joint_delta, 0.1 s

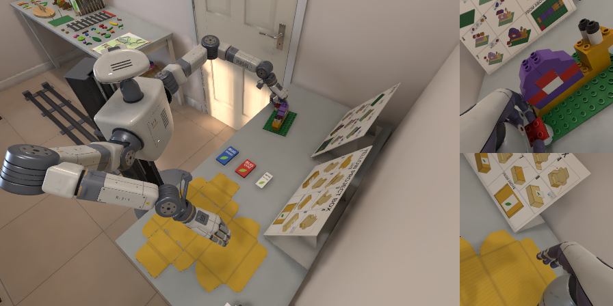R joints 0 137 -13 124 102 -24 38, 462 -377 131, 0 0 -100, 100 0 0, 96, tips 15 -12 123, 21 106 124, 4 106 125, -13 107 122, -28 104 102. L joints 107 69 -116 88 93 -44 2, 609 429 27, 1 3 -100, -97 26 0, 15, tips 16 -26 107, 17 -66 107, 7 -45 62, -10 -43 55, -22 -42 51. Torso joints 501. Base. Camera 614 -660 930, -16 61 -78, 97 24 -2

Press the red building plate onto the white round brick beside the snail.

R498501502499500500501500 L494501498501498507500486t501489495i501508498m500500500r500500500l500500500
